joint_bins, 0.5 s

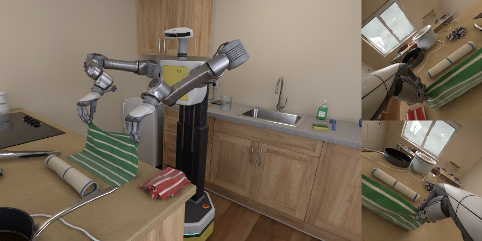R joints 86 52 -80 97 -124 63 -103, 688 -92 1077, 8 9 -99, 100 0 8, 0, tips 17 44 136, 25 54 136, 6 54 136, -11 51 132. L joints 98 69 -117 117 39 -46 98, 687 250 1077, 8 0 -100, -100 -1 -8, 0, tips 17 -43 135, 26 -54 136, 6 -52 136, -11 -52 132. Torso joints 803. Base. Camera 1231 890 1400, -77 -58 -28, -61 79 4

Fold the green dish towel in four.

117 129 123 148 123 134 144 0 128 128 128 128 128 128 128 128 128 128 128 128 116 131 122 145 116 123 140 1 128 128 128 128 128 128 128 128 128 128 128 128 128 128 128 128
